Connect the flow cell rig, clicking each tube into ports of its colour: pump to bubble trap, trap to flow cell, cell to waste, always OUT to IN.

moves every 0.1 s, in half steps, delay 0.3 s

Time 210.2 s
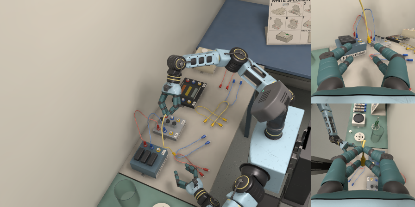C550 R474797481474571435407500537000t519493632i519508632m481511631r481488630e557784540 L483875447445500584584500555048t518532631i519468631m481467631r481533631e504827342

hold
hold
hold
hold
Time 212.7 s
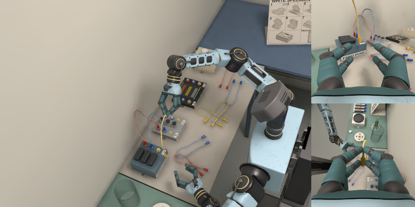C550 R474797481474571435407500537000t519493632i519508632m481511631r481488630e557784540 L483875447445500584584500555048t518532631i519468631m481467631r481533631e504827342

L447488561524486499500t500491498i500514497m500514497r500486497
L435488568530484498500t500496500i500504500m500504500r500496500
L447488557525486497500t500496500i500504500m500504500r500495500
L467490536t500492498i500511497m500512497r500488497
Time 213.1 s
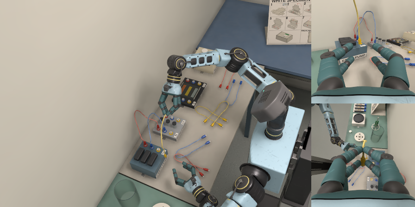C550 R474797481474571435407500537000t519493632i519508632m481511631r481488630e557784540 L480874451443496582582497557038t518526631i519472631m481472631r481528631e502829345

L485492516t500479491i500531486m500532486r500468486
L497496505t500495499i500508498m500508498r500492498
Lt500507503i500491504m500490504r500510504
Li500484507
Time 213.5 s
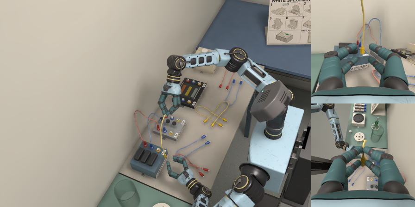C550 R474797481474571435407500537000t519493632i519508632m481511631r481488630e557784540 L471872460438486577578488561019t518518629i519483629m481483629r481516629e497836355

hold
Lr500505501
hold
L499498502502500501500t500503500i500497500m500497500r500503500
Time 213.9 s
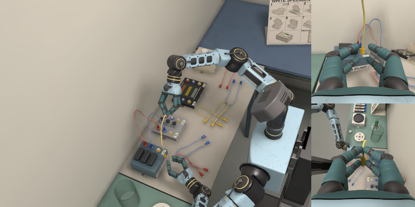C550 R474797481474571435407500537000t519493632i519508632m481511631r481488630e557784540 L471872460437486577578488562021t518520631i519482630m481482630r481518630e497836356

L493498507502502504500i500497500r500503500
L487498513501502506500
L482498517503504507500e487500520
L481498519
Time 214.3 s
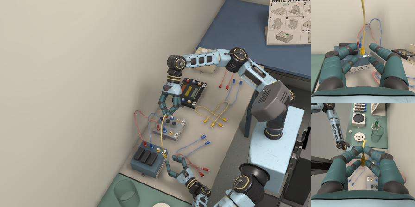C550 R474797481474571435407500537000t519493632i519508632m481511631r481488630e557784540 L470872460437486577578488562026t518521631i519479631m481479631r481521631e497836356

L482496521502502504500
L483494523
L488494519
L492496512
